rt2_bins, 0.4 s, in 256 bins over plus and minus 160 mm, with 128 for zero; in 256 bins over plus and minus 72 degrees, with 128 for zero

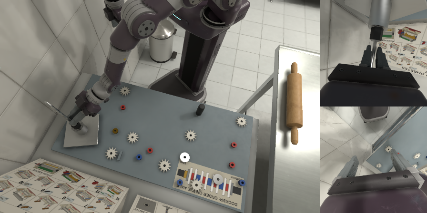R 345 -51 282, 0 0 -100, 0 100 0, 94. L 708 107 148, 90 -2 -43, 2 100 0, 17. Base. Camera 593 533 849, -26 -33 -91, -80 61 1

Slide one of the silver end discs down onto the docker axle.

0 128 128 128 128 128 128 0 126 128 128 128 128 128 158 128 128 128
